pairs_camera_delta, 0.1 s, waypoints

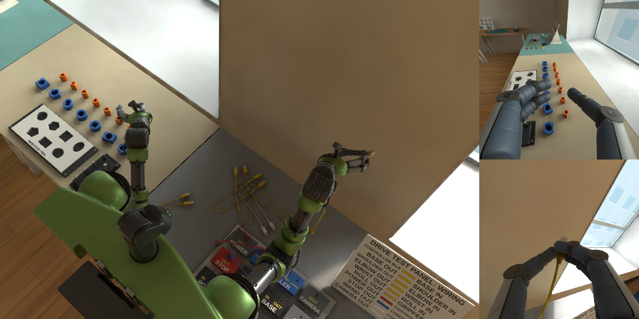R 390 -13 1391, 89 -26 38, 46 49 -74, 1, tips 0 -11 145, 12 1 142, -12 14 146. L -457 -210 1763, -63 -44 64, 77 -48 42, 24, tips 0 21 145, 12 -19 146, -12 -20 147. Base. Camera 1762, 4 -52 -86

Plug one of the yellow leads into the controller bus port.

R: position x=-5 y=+15 z=+34 rotation rx=-2.7 ry=-7.0 rz=+1.7 grip=-1 thumb thumb_x=+0 thumb_y=+14 thumb_z=-6 index index_x=+0 index_y=-4 index_z=-1 middle middle_x=+0 middle_y=-19 middle_z=-9 | L: position x=+0 y=+0 z=-1 rotation rx=-0.2 ry=+0.1 rz=+0.0 grip=-1
